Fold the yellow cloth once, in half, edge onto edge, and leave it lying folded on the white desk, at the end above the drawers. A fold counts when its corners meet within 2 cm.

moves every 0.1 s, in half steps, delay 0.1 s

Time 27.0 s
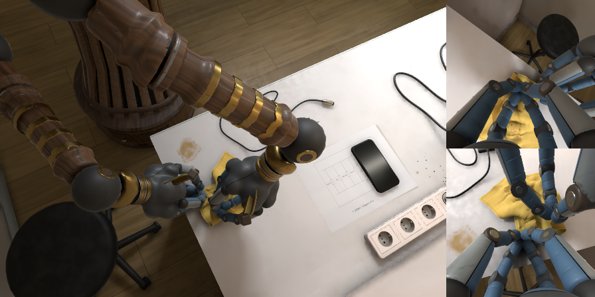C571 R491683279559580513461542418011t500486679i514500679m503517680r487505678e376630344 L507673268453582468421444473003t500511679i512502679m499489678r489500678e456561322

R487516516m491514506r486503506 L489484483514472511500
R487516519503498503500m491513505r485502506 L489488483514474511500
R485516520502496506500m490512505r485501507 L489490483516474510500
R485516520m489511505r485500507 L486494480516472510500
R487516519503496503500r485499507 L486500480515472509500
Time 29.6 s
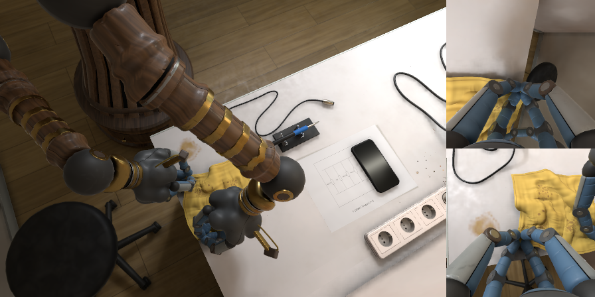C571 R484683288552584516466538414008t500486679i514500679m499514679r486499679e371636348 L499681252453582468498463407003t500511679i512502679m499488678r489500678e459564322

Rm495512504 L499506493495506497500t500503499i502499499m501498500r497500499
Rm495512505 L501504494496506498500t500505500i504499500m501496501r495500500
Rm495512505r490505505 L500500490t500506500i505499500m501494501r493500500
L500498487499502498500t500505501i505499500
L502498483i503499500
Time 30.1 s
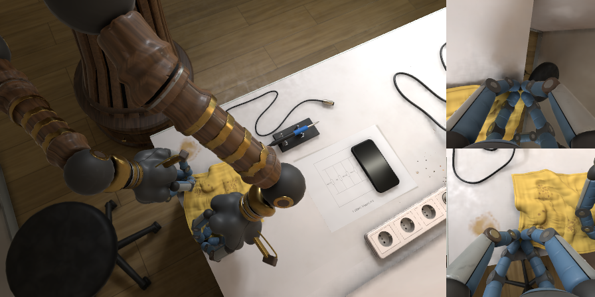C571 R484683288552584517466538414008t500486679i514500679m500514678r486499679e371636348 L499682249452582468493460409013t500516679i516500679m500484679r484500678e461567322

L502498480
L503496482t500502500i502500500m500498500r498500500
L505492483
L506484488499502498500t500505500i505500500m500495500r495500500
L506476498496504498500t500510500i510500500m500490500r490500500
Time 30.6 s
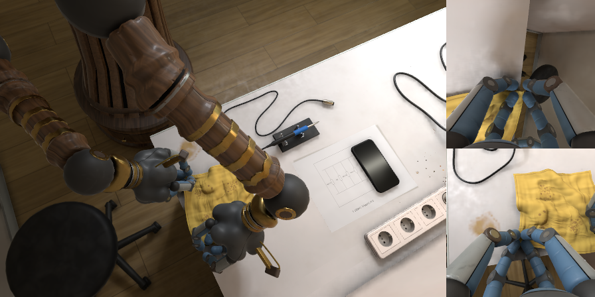C571 R483683288552584517466538414008t500486679i514500679m500514679r486500679e371636348 L501681244453582468492460409019t500520679i520500679m500481679r481500678e464568322

L508472504493510498500t500514500i515500501m500485500r485500501
L509472508492516496500t500517500i518500501m500482500r482500501e510490500
Rr490505504 L510472512488522494500t500518500i519500500m500481500r481500500e510486500
L511476520485526494500t500518500i519500500m500481500r481500500e510492500
L512478524485530494500t500515500i517500500m500483500r483500500e511496501
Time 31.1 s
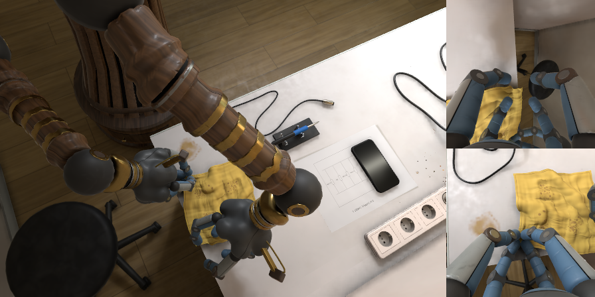C571 R483683288552584517466539414008t500486679i514500679m500514679r486500679e371636348 L504674246451581468478453415063t500542679i541500679m500459679r459500679e465564322

Rm495511506 L513482526485530491500t500510500
L514486530485530491500
Rr490506505 L512492531484530493500
L514494533485528494500
L512494534487528493500
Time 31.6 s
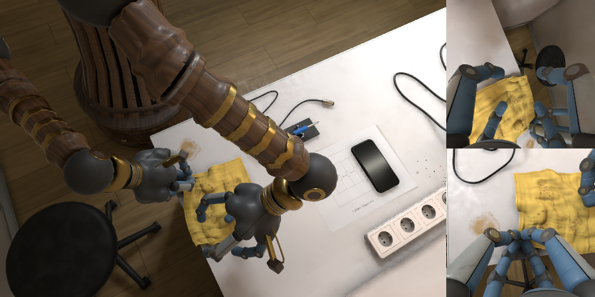C571 R483683288552584517466538414008t500486679i514500679m500513679r486500679e371635348 L507671253449580470452444433090t500555679i555500679m500445679r445500679e465563322

L512494534485530491500
Rr490505504 L511494532484530493500e508504501
L512494531485528494500e511504501
Rm495511505 L512494531487528493500e513508500
L512496531487530493500e511510501
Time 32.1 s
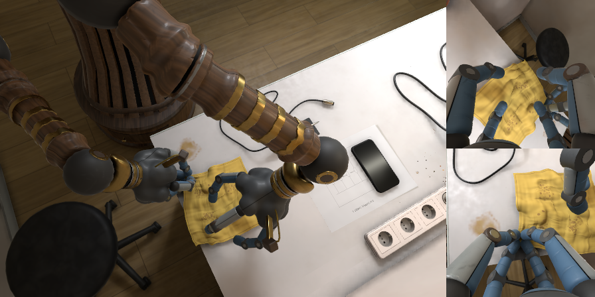C571 R483683288552584517466538414008t500486679i514500679m500514679r486500679e371636348 L511670262446580472433440457090t500555679i555500679m500445679r445500679e466564322

Rr491505504 L511496532484530493500
L510496531484530493500
Rm495512504 L507496528487530493500
L507500528487528493500
L507500528485528491500
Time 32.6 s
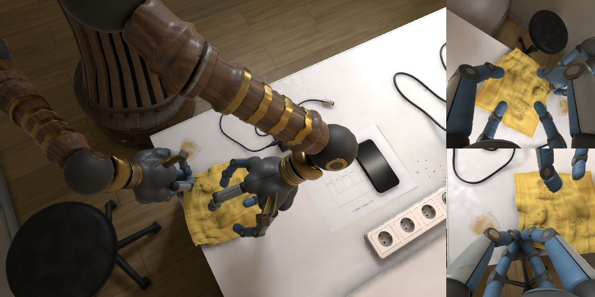C571 R483683288552584517466538414008t500486679i514500679m500514679r486500679e371636348 L514669270445580476420441487090t500555679i555500679m500445679r445500679e466565322

L506500526484530493500e504510502
Rm495511505 L505502525485530494500e507510502
L503504523487528493500e504514502
L502504522485528491500e497518503
L500502518484530493500e497514503
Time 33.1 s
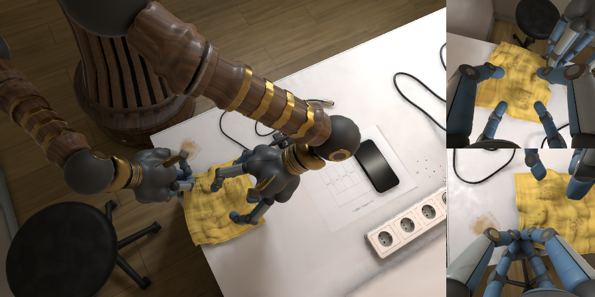C571 R483683288552584517466539414009t500486679i514500679m500514679r486500679e371635348 L516670276445581479417447515090t500555679i555500679m500445679r445500679e465568322

Rm495510505r491504504 L498502517484530493500
L500502513487528493500
L500502510489524493500
L499502508491518495500
L498502507493512498500
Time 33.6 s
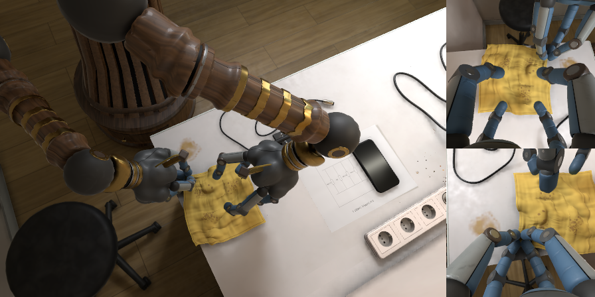C571 R483683288552584517466539414008t500486679i514500679m500514679r486500679e371635348 L516671281445582483422457545090t500555679i555500679m500445679r445500679e464571323

L498500504496506498500
L498498501
hold
hold
L498504501
L500510500
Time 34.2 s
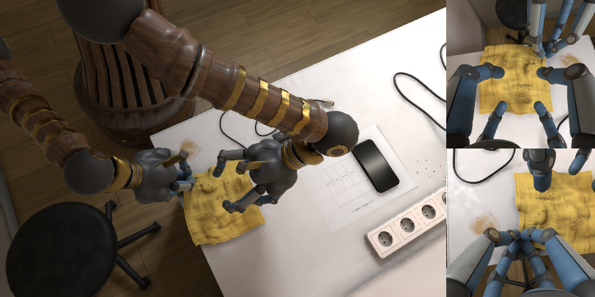C571 R483683288552584517466538414008t500486679i514500679m500514679r486500679e371636348 L516671281446582483423459550090t500555679i555500679m500445679r445500679e463572323

L501518502
L501524502
Rm494510505r491504505 L501528502e515516503
L501528502e515514503
L503522503
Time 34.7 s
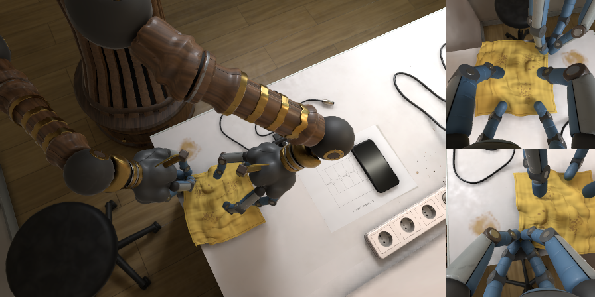C571 R483683288552584517466538414008t500486679i514500679m500514679r486500679e371635348 L517677281445582483423459550090t500555679i555500679m500445679r445500679e465575324

Rr490504504 L501514504
L500508503
R499514506 L501506502m497497501r496498501
Rr490503504 L504506502500498500500m496496501r495497501
R502514506 L510504502t500501500i501500500m495494502r494496502
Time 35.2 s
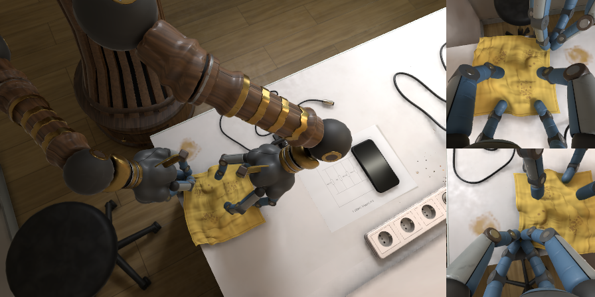C571 R483683288552584517466538414008t500486679i514500679m500514679r486500679e371635348 L518680281446582483423460550087t500555679i555500679m503448678r448503678e466577324

L514504504500496500500m495492502r493494502
R505514506 L514504504t500502500i502500500m494491502r491494502
R505514506 L517504505500496500500t500501500m494490502
R505514506r492503504 L517504505t500501500m494489502r489494502
R506516508m497510505 L517506505500496500500m495488502r489494502
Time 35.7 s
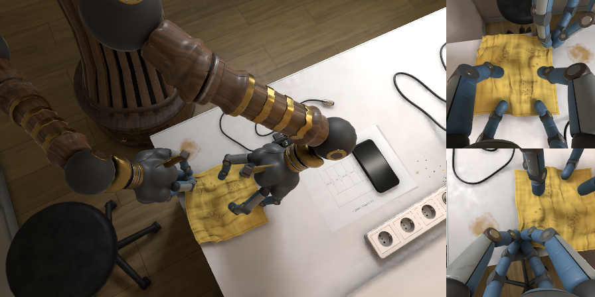C571 R484683288552584517466538414008t500486679i514500679m498514679r485500679e372635348 L521679281446582481422460547089t500557679i556500679m501448678r447502678e469577324

R506516508r493503504 L514506504m495487502
Rm498511505 L509506505m495487502r489493502
Rm499511505 L505506503500498500500m496487502r489493501
R502514506 L500506503m496487502r488493501
R502510506 L497504503m496487502
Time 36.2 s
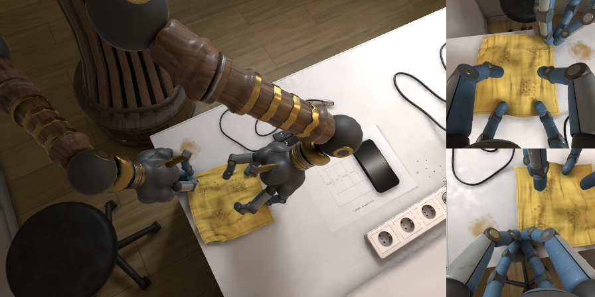C571 R485683288552584517466538414007t500486679i514500679m498513679r486500679e372634347 L523679282447582480421460546092t500557679i557500679m500445678r445501679e470577324

R502502506m499512504 L497498503m496487502
R502494506t500498500i502500500m500514504r490503503 L500492503t500497500i497500500m498497501r497498501
R500490503t500492500i508500500m500519503r484501502 L500492503t500491500i491500500m500508500r508501501
R499488498500498500500t500487499i513500500m501524501r479500500 L500492503t500488500i487500500m502513500r512503500
R501480492502498499500t500484500i517500501m501526499r476499499 L497488503t500488500i487500500m502514500r513503500e509490498
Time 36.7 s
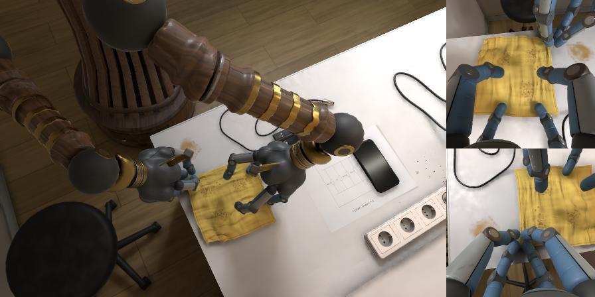C571 R486681289552584517466539414018t500484679i516500678m498522681r479503681e373634347 L524678282447582480420460545093t500554679i554500679m498441680r441497679e469577324

R504474486m501522498r486498498 L498486501t500487500i487500500m501514500r513501500e509488498
R510472477500498497500i508500500m501507498r499498498 L501486502t500487500i487500500m500514500r513500500e510496500
R516476469i503500500m501492499r507498499 L504486502t500494499i494500499m500513499r514500499
R524484463500498497500m501487500 L507488502t500495499i494500499m500507499r507500499
R525490461500498497500m500489500 L511490501t500498500m500505500r506500500
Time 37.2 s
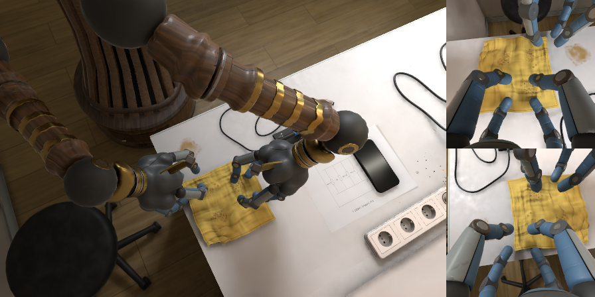C571 R488676283552583519468540414056t500468679i532500679m500544679r463501679e376628342 L524675282447582480421460545052t500535679i536500679m500463680r461500679e470574323

R524494460499498498500 L513494500t500495498i493500497m500506497r506500497
R524494463499498498500 L512496498t500499500i499500500m500502500r502500500
R520494468 L510498500t500496498i494500498m500507497r507500497
R516494472499500498500m500499500 L508500501t500491497i487500495m500515494r514500495
R510496481 L507500502500498500500t500500501i499500500m500502499r501500499
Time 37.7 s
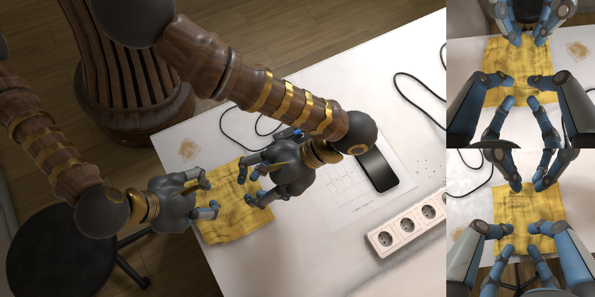C571 R495674272553582521470541414045t500468679i532500679m500533679r467500679e387614335 L528674281447582480421460545042t500531678i531500678m500469678r468500678e473574324

R504496489499500498500 L504498502t500504502i505500502m500494502r495500502
R500496497 Li509500504m500490504r491500504
hold
hold
hold
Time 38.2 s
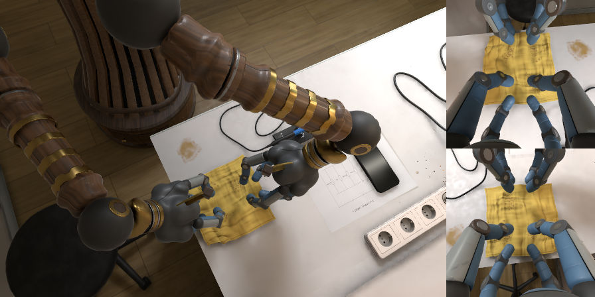C571 R497674269554582521471541413045t500468679i532500679m500532679r467500679e391608334 L529674281447582480420459545044t500532679i532500678m500469678r468500679e474574324

R498498504
hold
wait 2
R495500504 L497500503
R494504502 L497504503
R493510501 L497512505500498500500
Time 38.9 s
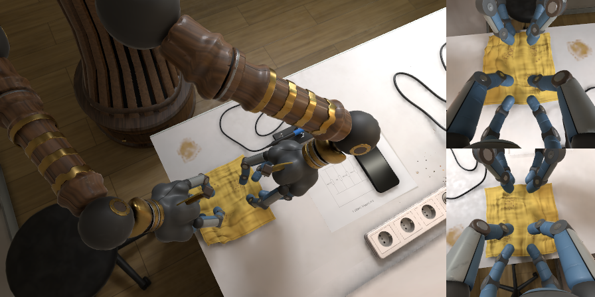C571 R497675269554582521471541413045t500468679i532500679m500532679r467500679e391609334 L529674281447582480420459545044t500532679i532500679m500468678r468500679e474574324

R494516499500498500500 L497516505
R496522501 L497522505500498500500
R494522502 L497524505498496501500
R494520502 L495522504
R495516504 L497518503
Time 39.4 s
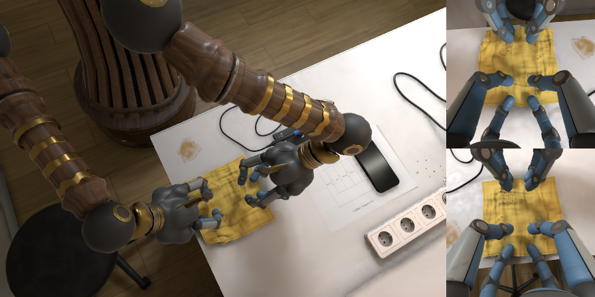C571 R497680268553582521472541413045t500468679i532500679m500532679r467500679e393607334 L528680282447582478420459543044t500532679i532500679m500468678r468500679e474578324

R495512504 L497512503
R497512505 L497510503
Rm499503501 L498508501502498499500m498497501e508502501
Rm498505502r497503502 Lm498496502r496498502
R497508505r496503502 Lm497495503r494497503
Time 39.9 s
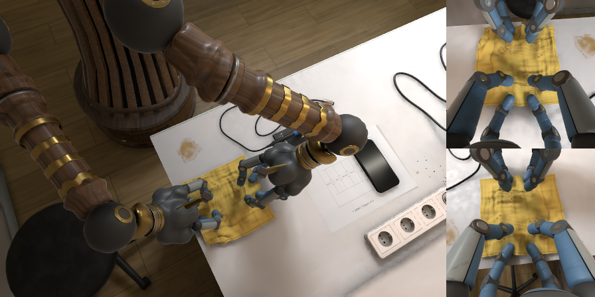C571 R497682268553582521472541413041t500468679i532500679m502529677r471498677e394605334 L528682282447582478419459542041t500532679i532500679m502471677r471502677e475579325

Rm497507503r495504503 Lm497494503
Rt500503500i497500500m498502502r498503502 Lt500498500i498500500m497497503r497497503
R494508505t500503498i496500498m498500500r500502500 L500506503t500498499i497500499m498499501r499498501
Rt500506497i491500496m499495498r505502498 Lt500495498i493500497m498504499r504498499
R493508503t500504500i496500500m498499501r502502501 L501508504498500501500t500496500i496500500m498501501r501498501
R491508505t500500501i499500500m498502501r499502501 L501506504m498500502r501497502
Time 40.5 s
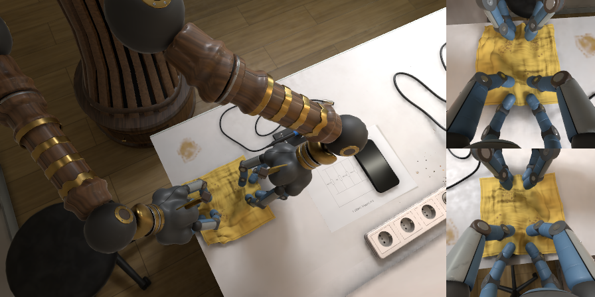C571 R497682268553582521472541413035t500472677i528500677m502526676r474498676e395605334 L529682282448582478419459542036t500530678i529500678m502474677r474503677e475579325

R491506505t500502499i497500499m498499500r501502500 L501504504i499500502m498499503r499497503
R490506503t500502501i499500501m498502503r499502503 L501504504t500497501i497500501m497500503r500497503
R490506503t500503501i498500502m498497504 L504506505t500496500i496500500m497500502r501497502
R490506503t500504502i494500502m498496504r500502504 Lt500493500i493500500m497501502r501497502
R490506503t500504500i491500500m498500502r501503502 L503504503t500495500i495500500m497501502r501497502
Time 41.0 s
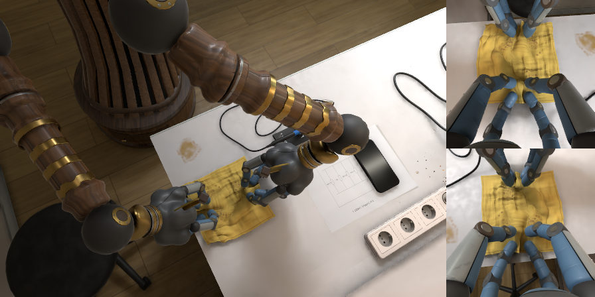C571 R496683267554582521472541413026t500475679i525500678m502521676r479497677e394606334 L530683283447582478419459542025t500525679i525500679m503480677r480503677e477579325

R491506505t500505500i494500500m497498502r501503502 L503504503t500496500i495500500m497501502r501497502
Rt500505500i495500500m498499501r502503502 Lt500495500i495500500m497501502r501497502
Rt500501499i499500499m498502501r497503501 Lt500497499i495500498m497500500r501497500
Rt500504498i493500497m498497499r503503499 Lt500499500i498500500m497498502r498497502
Rt500502500i499500500m498502502r499503502 Lt500499499i497500498m497500500r500497500
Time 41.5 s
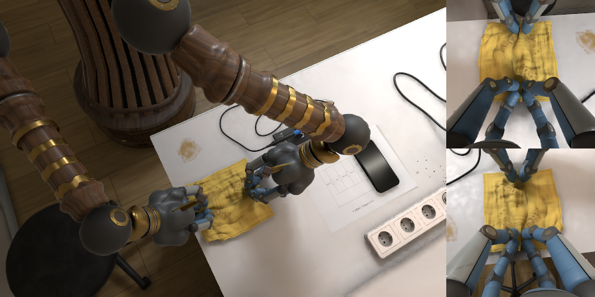C571 R495683267554582521472541413013t500481678i517500679m502514677r485498677e393606334 L530684283447582478419459542011t500517678i517500678m502486677r486502677e477580325

Rt500502500i497500499m498499500r501502501 Lt500496498i493500497m498504499r504498498
Rt500504498i494500497m498496498r504502498 Lt500499500i499500500m498498501r499498501
Rt500500501i501500501m498504502r497502502 Lt500498499i496500498m498502499r502498499
Rm498505503r495502503 Lt500495498i493500496m498505497r506498497
Rt500498502i504501502m497507504r493502504 L497498503t500502501i502500501m498496502r496498502
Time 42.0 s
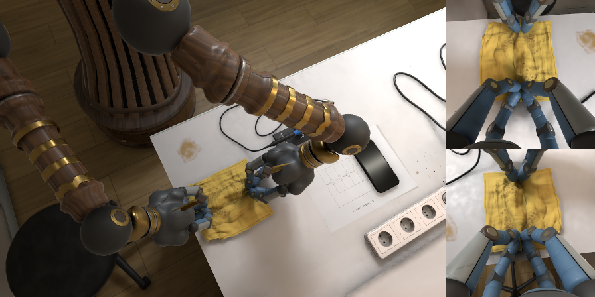C571 R495684267554582521472541413008t500484678i514499678m502512677r487499677e393607334 L530684283447582478419459542008t500515678i514500677m502488676r488502676e477580325

R497496505t500499500m497507503r493502503 L497494503
R497490505t500498499i503500500m497509503r492502503 L496488501t500504501i506499502m498494502r494499502
R498488507t500496500i504500500m498512503r489502503 L496484501t500504501i506499501m499493502r493499502
R498488507t500498500i502500500m499508502r492502502 L496484501i504500501m500496501r495500501
R501488507t500494500i507500500m500512501r489501501 L494488499t500507501i508500501m500492501r492500501
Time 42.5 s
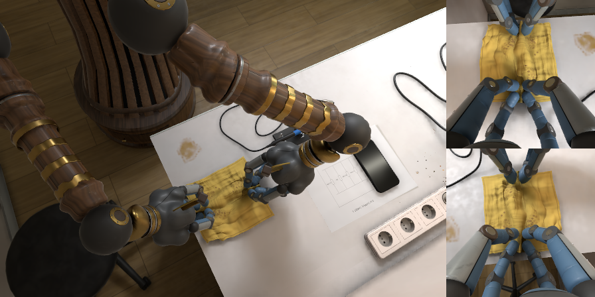C571 R495682267553582521472541413021t500481679i519500679m499521680r479501680e392607334 L530682283447582478419459542018t500519679i518500678m500481678r482500678e476579325

R502490506t500498500i503500500m500506500r496500500 L494492499t500502500i503500500m500498500r497500500
R502492506t500493500i507500500m501504499r496499499 L493494501t500506500i507500500m500493500r493500500
R502492506t500497500i503500500m501498499r502499499 L493494501t500501500i502500500m500498500r498500500
R502492506t500492500i508500500m501502499r497499499 L492494499t500507500i507500500m500493500r493500500
R502492506t500498500i503500500m501499499r500499499 L492492499t500502500i502500500m500498500r498500500
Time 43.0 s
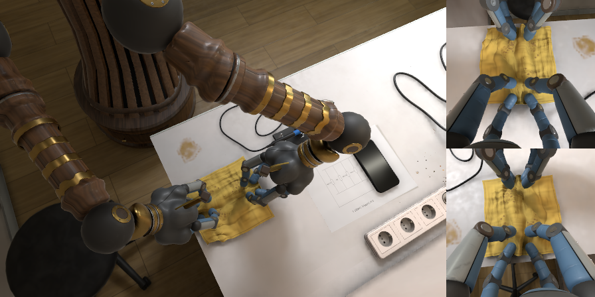C571 R496680268553582521472541413034t500474679i525500679m499528679r473501679e393607334 L529680282447582478419459542030t500525679i525500679m500475679r475500679e475578324

R502494506t500493500i507500500m500506499r494499499 L492492499t500507500i507500500m500493500r493500500
R501494507t500498500i502500500m500502500r498500500 L493494498t500502499i502500500m500498500r498500500
R501494507t500493500i507500500m500507500r492500500 L494496499t500507499i507500500m500493500r493500500
R502496506t500498500i503500500m500503500r497500500 L493496501t500502500i502500500m500498500r498500500
R502498506t500493500i508500500m500508500r492500500 L493498501t500507500i507500500m500493500r493500500
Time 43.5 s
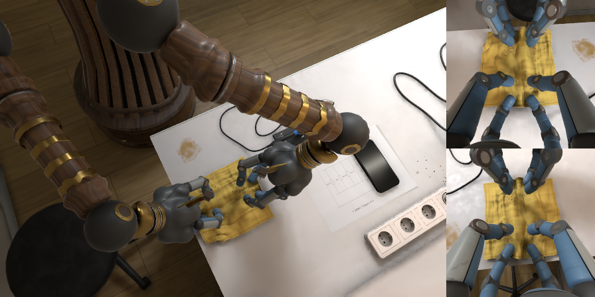C571 R498679269553582521472541413046t500467679i532500679m500532679r467500679e393607334 L527679281447582478419459542044t500532678i531500679m500469678r469500679e473577324

R499502506t500490500i511500500m500511500r489500500 L496504501t500510500i511500500m500489500r489500500
R495508504t500490500i511500500 L497508503t500511500i512500500m500488500r488500500
R495510504t500499500i502500500m500502500r498500500 L498512501t500501500i502500500m500498500r497500500
R494508505t500501500i500500501m500501501r499500501 L500508503t500500501i501500500m500499500r499500500
R493508503i498500500 L503508503t500499500i499500500r500499501
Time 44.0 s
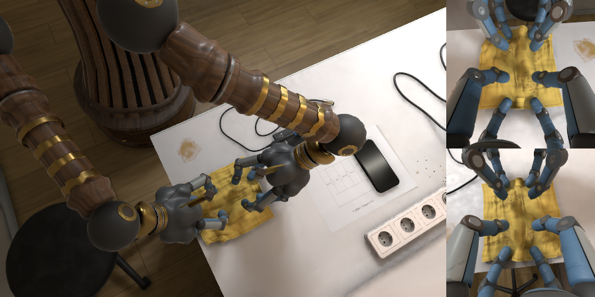C571 R498681269554582521472541413062t500458679i542500679m501539678r460499678e395605334 L527681281447582478419459542060t500541679i541500679m501461677r461501678e473578324

R493508503t500501500i499500500m499501501r499501501 L501508502t500499500i499500500m499498501
R493508503t500504499i494500498m498497500r503502500 L503508503t500496499i495500499m498502500r502498500
R490510503t500504500i495500500m498499501r501503501 L503508503t500498500i499500500m498497502r498497501
R490510503t500504500m498498501r502503501 L503508503t500496500i495500500m497502502r501497502
R490508503t500504501i497500501m497499502r501503502 L503506503t500496501m497500503
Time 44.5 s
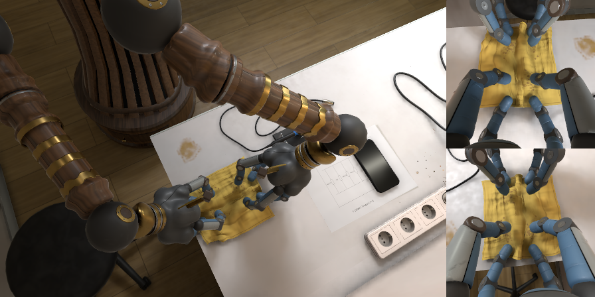C571 R497682268553582521472541413052t500462678i537500678m503534677r466497677e395605334 L528682282447582478419459542053t500538679i538500678m503466676r465503676e474579325

R490508503t500506500i494500500m497497502r502503502 L503508503t500494500i494500500m497501502r502497502e514502501
R490510503i495500500m497499502 L501508504t500495500i491500500m497501502r501497502
Rt500507500i493500500m497497502r503503502 L501508504t500493500i494500501m496503502r503496502
R491510505i495500500m497498502r501503502 L504508505t500495500i495500500m497501502r501496502
R490510503t500506500i493500500m497497502r503503502 L504508505t500494500i495500500m497502502r503496502
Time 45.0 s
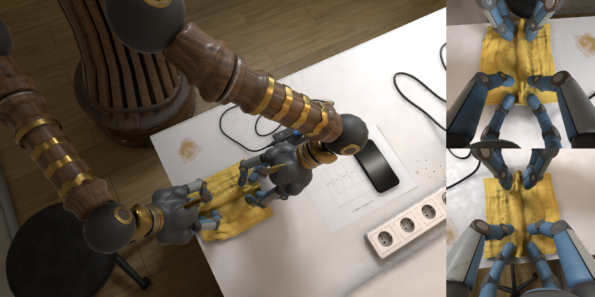C571 R496682268553582521472540413036t500470679i530500679m503526677r473497677e394606334 L529682282447582478419459542037t500530679i530500679m503474677r473504677e476579325

Rt500505500m497498502r502503502 Lt500495500i494500500m497501502
R491508505t500507500i493500500m497498502r503503502 L501506504t500493500i493500500m496503502r503496502
R491508505i494500500m497498502 L503506503
R491506505t500506500i493500500m497497501r504503501 L503506503t500493500i493500500m496503502r503497502
R491506505t500505500i494500500m497498502 L501504504t500495500m497502502r502497502
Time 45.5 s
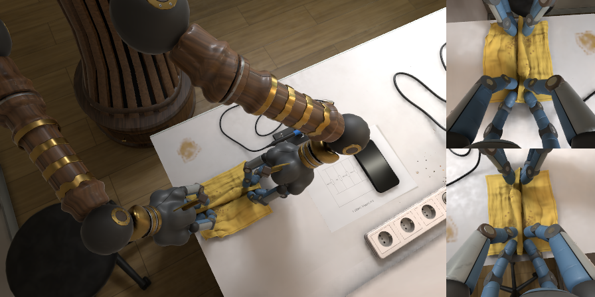C571 R495683267554582521472541413019t500479679i522500679m503517678r482497677e394606334 L530683283447582478419459542020t500521679i522500679m503482677r482503677e477579325

R490504503t500505500i494500499m497497501r502503501 L501504504t500495500i494500500m497501502r501497502
Rt500505500i494500500m497498502r502503502 L500502503t500495500i494500500m497502502r502497502
R494500505t500505500i494500500m497497502r502503502 L500500503t500495500i494500500m497502502r502497502
Rt500506500i494500500m498497501r502502502 L498498501t500495499i494500499m497502501r503497501
R495500507t500506499i493500499m498496500r504502501 L498498501t500494500i493500499m498504501r504498501
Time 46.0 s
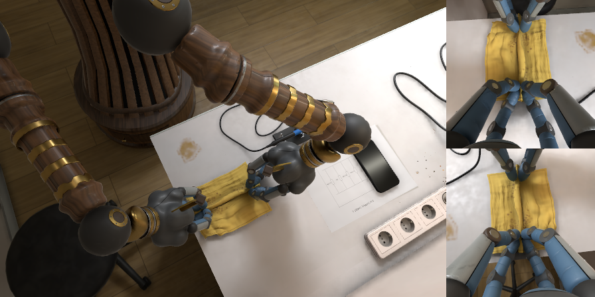C571 R494683267554582521472541413007t500486679i515500680m502512679r487498678e393607334 L531683283447582478419459542007t500514679i515500680m502488678r487502678e478580325

R495498507t500507499i492501498m498494500r505502500 L498498501t500494499i492500499m498505500r505498500
R497498505t500508499i490501500m498492501r506502500 L498496501t500493499r506498500
R497494505i490501500r509501501 L496492501t500491498i489500499m498508501r509498501
R497488505t500511498i489501498m498498497 L496486501t500490499i492500498m498509500r510498500
R495484504t500510495i487501494m498488495r511502493 L497482500t500489498i490500496m498511498r508499497
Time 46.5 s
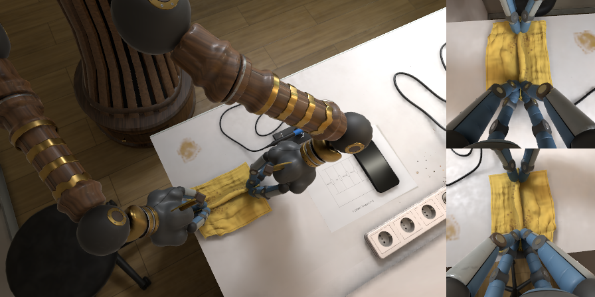C571 R494682267553582521472541413003t500489682i512499684m502512684r488498684e392608334 L531682283447582478419459542005t500512682i514499684m502487684r488501684e477579325

R495480504t500513492i481500491m498481491r517501490 L498480501t500489494i483501493m498515493r515499493
R497480505m498480492r518500490 L497480503t500488492i481502492m498517492r517498492
R497484505t500509495i486500494m499484493r514501494 L497484503t500489493i483502493m499515493r517498493
Ri486500493 L498490501
R497496503r514502493
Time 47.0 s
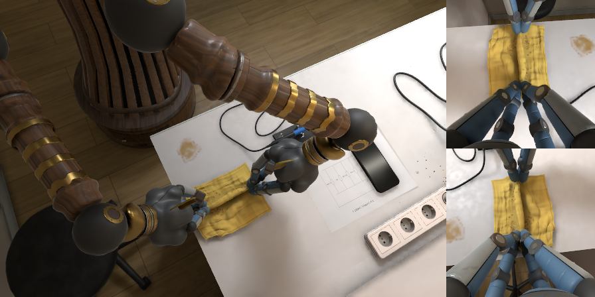C571 R494678267553582521472541413002t500490682i510500684m501511684r488498684e390609334 L531678283447582478419459542001t500511683i512499685m501490684r488503685e476577324

Lt500489494
hold
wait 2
R495496504
hold
hold
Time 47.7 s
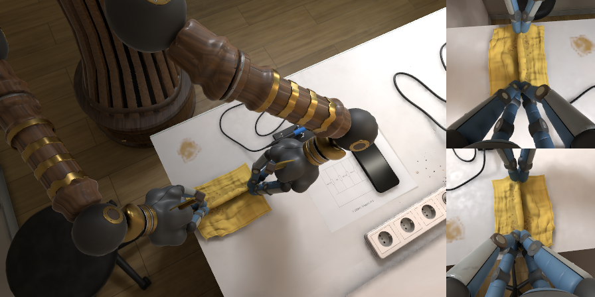C571 R494678267553582521472541413002t500490682i509500683m501512684r487499684e390609334 L531678283447582478419459542001t500510682i513500685m502490683r488503684e476577324

hold
R496486508e495494494 L498486507
R494474515e485506497 L499474511500502500500
R492460525500504500500e475524505 L497460518500504500500
R493452536500506500500t500511494i485500493m499483492r516501492e470534511 L497452528500506500500
R492450550502508499500i486500493 L499450540500508500500
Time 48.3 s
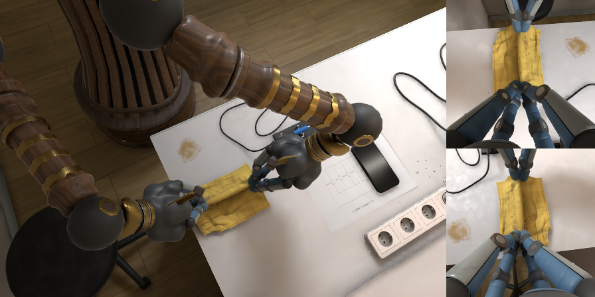C571 R493673270554582520470540413002t500490682i509500683m501512684r487499684e385613334 L531673285447582478420459543001t500510682i513500685m502490683r488503684e475574324

R489454563502510499500t500512494i484500493m499482492r517502492 L499454547500510500500t500489494i482500492m498515493r518497492e497480497
R490464573502510499500i483500492m499480491r518502491 L499464555502512499500t500488494i480500491m498517493r519497491e506462495
R490474580500510500500t500513493i481500491m499479490r519502490 L498472561501514502500t500487493i479500490m498518492r521498490e515462496
R489486578500512500500t500514492i479500490m499478489r521502489 L498482561501514502500t500486492i478500489m498519490r522498489e519470498
R491496572502510499500i478500489m499477488r522502488 L499494555503512500500t500485492i477500489m498521490r523498489e517478499
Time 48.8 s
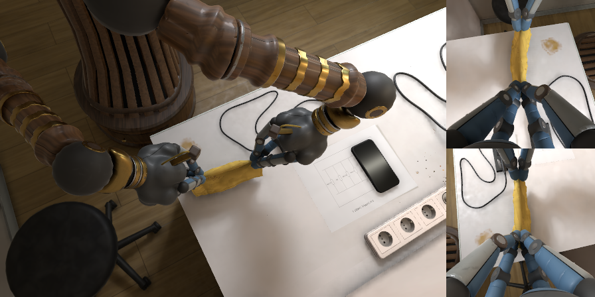C571 R491662286555582514462540416001t500491682i510500684m501511684r488498684e375629343 L531663298445582483424460551001t500510682i512500684m502490684r488502684e473565322

R494508546503506500500t500514492 L498508535502508499500i476501488m498522489r524499488e516494500
R496520521503504500500t500513493i480500490m499479490r520502490 L500520513500506500500t500487493i479501490m499521490r522499489
R501526494t500512493i482500491m499480490r518502490 L504524492t500488494i480501491m499519491r521499490
R504528476t500509495i486500494m499485493r514502493 L505526475t500490495i484501493m499514493r516498492
R508520460 L507522461502500499500
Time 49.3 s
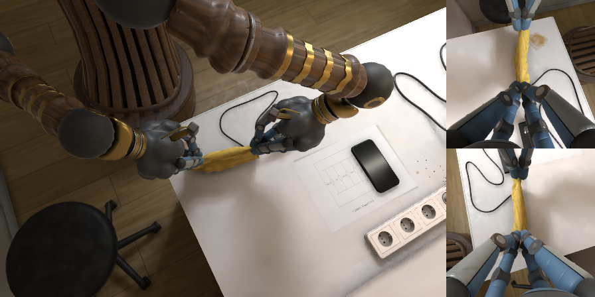C571 R490666296556582512457541419001t500491681i510500684m501511684r488498684e372637350 L531666305444582487428459556000t500510682i511499684m501490684r488502685e476564322

R510516448t500510495i485500493m499484493r515502493 L509518451
R512514442i483500493m499482492r517502492 L512514442m498515493r517498492e535512505
R512516442t500512494i482500492m499481491r518502491 L514516437
R510520440t500513493i481500491m499480490r520502490 L514520437t500489494i482500492m498516493r518498492
R510524443t500513493i479500490m499478489r521502489 L513524443t500488493i480500491m498518492r520498491
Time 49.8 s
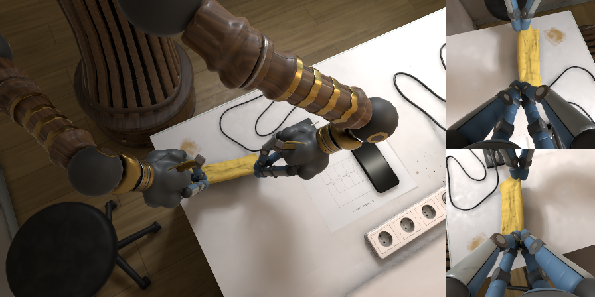C571 R494671281556582512458541420001t500491681i510500684m501511684r488498684e377629343 L535671291444582488428458556001t500510682i512500684m502490684r488502684e483568324

R509526451t500514492i478500489m499477488r522502488 L509526451t500487493i479500490m498519491r521498490
R507526458 L508526460t500486492i477500489m498521490r523498489
R506524469 L506526469t500485492i476500488m498522489r524498488
R502522477 L505522478
R501516489 L501514489m498522489
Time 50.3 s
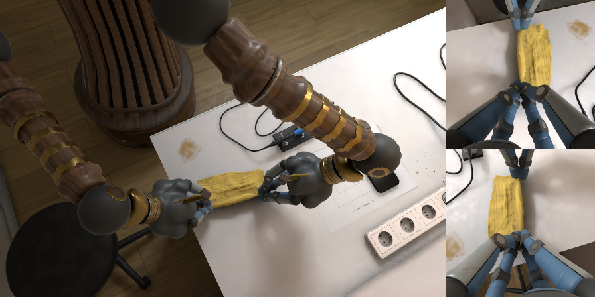C571 R497679268556582512458542420000t500491681i510501684m501511684r488498684e386617337 L538679278444582489428459556000t500509681i511500684m502490684r488502684e492575327

R499506493t500512493i480499490m499479489r520502489 L501506494t500487493i479500490m498520490r522498490
R497502500t500511494i482499491m499480490r518502490 Lt500490495i483500492m498516493r517498492
Rt500509496i486499494m499484493r514502493 Lt500491495i485500493m498514494r516498493
hold
hold
